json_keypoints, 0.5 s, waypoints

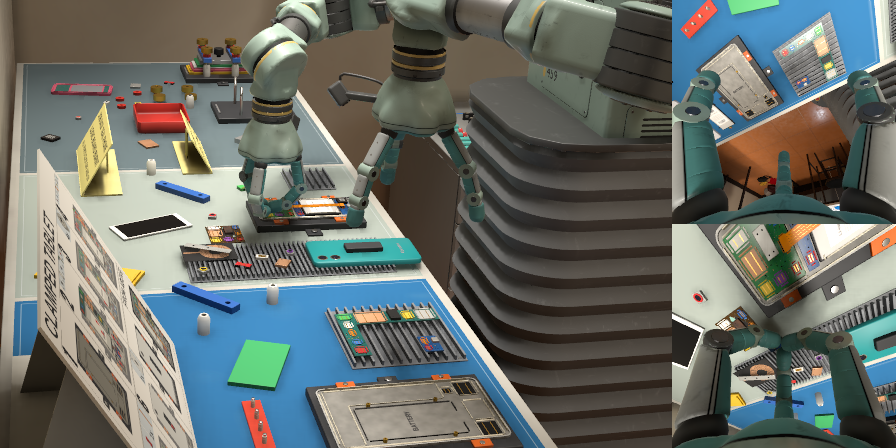R 497 -132 44, 0 0 -100, -49 87 0, 5, tips 0 -13 133, 5 3 132, -12 7 133. L 409 262 221, 0 0 -100, 0 -100 0, 142, tips 0 82 147, 71 -41 147, -71 -41 147. Base. Camera 786 1410 696, -23 -89 -39, -97 22 6
{"right": {"points": [497.0, -131.7, 164.2, 503.5, -143.1, 44.2, 491.2, -121.2, 44.1], "thumb": [0.0, -12.8, 132.9], "index": [4.6, 2.7, 132.4], "middle": [-11.7, 6.7, 133.0]}, "left": {"points": [409.4, 262.5, 340.9, 409.2, 181.4, 220.9, 409.1, 343.5, 220.9], "thumb": [0.0, 82.0, 146.6], "index": [71.1, -41.1, 146.5], "middle": [-71.1, -41.1, 146.5]}, "base": [0.0, 0.0, 0.000]}

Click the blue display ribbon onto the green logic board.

{"right": {"points": [439.0, -224.3, 164.2, 443.7, -232.7, 44.1, 433.6, -215.4, 44.2], "thumb": [0.0, -7.5, 129.1], "index": [-2.9, -1.0, 126.8], "middle": [-4.4, 2.2, 127.2]}, "left": {"points": [409.2, 261.9, 341.1, 409.0, 180.8, 221.2, 409.0, 342.9, 221.1]}, "base": [-0.1, 0.0, 0.000]}
